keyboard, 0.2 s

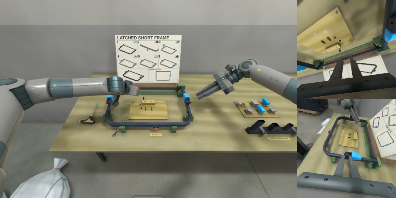R 296 498 520, -72 70 0, 0 0 100, 16. L -79 520 579, 25 72 65, -93 0 36, 26. Base. Head 0 45. Camera 637, 0 71 70, 100 0 0

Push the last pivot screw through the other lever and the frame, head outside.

L> d23 f17 w13 e2
